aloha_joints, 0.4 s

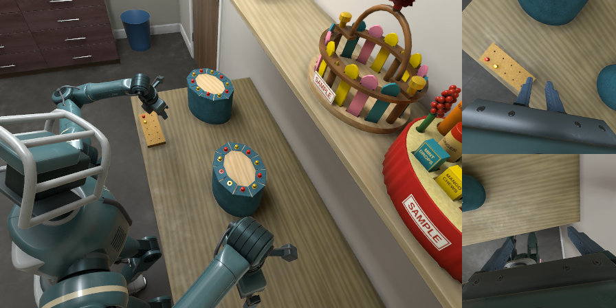R joints -14 140 38 91 -41 100 -151, 385 -288 413, 0 0 -100, 0 -100 0, 110. L joints 125 101 -107 124 -102 96 -128, 346 473 190, 29 17 -94, 51 -86 0, 26. Torso joints 344. Base. Camera 263 -437 1080, 26 56 -79, 94 -33 7
[2.176, 1.768, -1.861, 2.163, -1.772, 1.684, -2.240, 0.24, -0.241, 2.438, 0.658, 1.596, -0.711, 1.748, -2.628, 1.00, 0.344, 0.000, 0.000, 0.000]

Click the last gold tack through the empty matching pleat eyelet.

[2.174, 1.992, -1.901, 2.055, -1.907, 1.627, -2.448, 0.24, -0.241, 2.438, 0.658, 1.598, -0.712, 1.747, -2.628, 1.00, 0.345, 0.000, 0.000, 0.000]
